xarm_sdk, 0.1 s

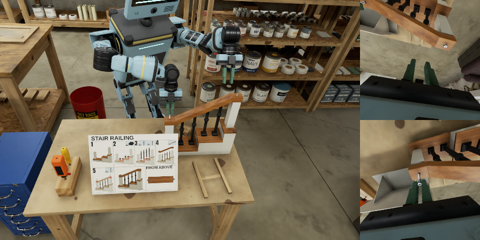R 575 -135 293, 21 -13 -97, 50 87 -1, 10. L 715 91 486, 41 -23 -88, 49 87 -1, 24. Base. Camera 1334 -673 1058, -59 47 -66, 58 81 7
right.set_servo_cartesian([575.3, -135.0, 293.5, -179.3, 14.4, 150.4])
right.set_gripper_position(75)
left.set_servo_cartesian([715.1, 91.3, 486.4, -179.6, 28.0, 151.1])
left.set_gripper_position(183)
base.move(0.0, 0.0, 0.0)

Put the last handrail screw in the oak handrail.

right.set_servo_cartesian([575.4, -135.1, 288.6, -179.4, 14.4, 150.4])
right.set_gripper_position(2)
left.set_servo_cartesian([714.8, 91.3, 486.4, -179.6, 28.0, 151.1])
base.move(0.1, 0.1, 0.0)
